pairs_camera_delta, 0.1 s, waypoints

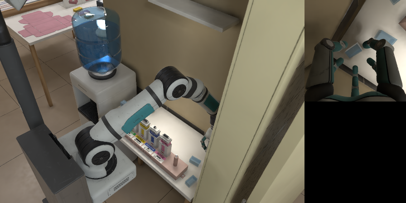R 327 258 1374, 4 83 55, -47 -47 75, 71, tips 0 -44 147, 41 -13 147, 25 35 147, -26 35 147, -41 -13 147. Base. Camera 1185, 3 -74 -68

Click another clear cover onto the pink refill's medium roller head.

position x=+10 y=+8 z=+12 rotation rx=+0.1 ry=+0.0 rz=-1.0 grip=-2 thumb thumb_x=+0 thumb_y=+1 thumb_z=+0 index index_x=-1 index_y=+0 index_z=+0 middle middle_x=+0 middle_y=-1 middle_z=+0 ring ring_x=+0 ring_y=-1 ring_z=+0 little little_x=+0 little_y=+1 little_z=+0 | base forward=+0 left=+0 turn_left=+0.0
